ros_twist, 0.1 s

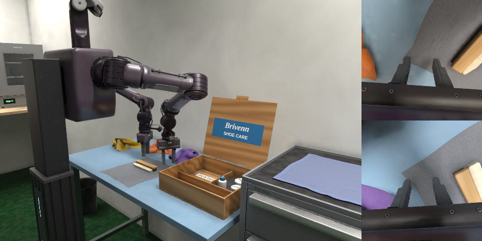R 412 -125 39, 0 0 -100, -89 45 0, 39. L 413 62 40, 0 0 -100, -89 -45 0, 39. Base. Camera -444 -1035 523, 71 68 -21, 69 -72 0

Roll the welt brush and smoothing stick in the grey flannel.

right_twist: {linear: {x: 0.001, y: -0.005, z: -0.011}, angular: {x: 0.01, y: -0.01, z: -0.57}}
right_gripper: {position: 0.048}
left_twist: {linear: {x: -0.002, y: -0.006, z: -0.009}, angular: {x: 0.01, y: 0.02, z: 0.58}}
left_gripper: {position: 0.048}
cmd_vel: {linear: {x: 0.000, y: 0.000}, angular: {z: 0.00}}
